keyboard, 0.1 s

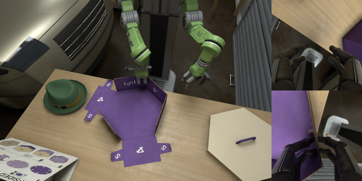R -10 781 593, 0 99 15, -1 -15 99, 2, tips 18 -10 141, 18 7 141, -18 11 141, -18 -9 140. L 265 739 525, -12 99 -4, -94 -12 -32, 68, tips 18 42 147, 18 -42 147, -18 -42 147, -18 42 146. Base. Camera 868, -5 83 55, 100 6 0

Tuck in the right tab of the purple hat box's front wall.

R> x2 L> f2 s1 q1
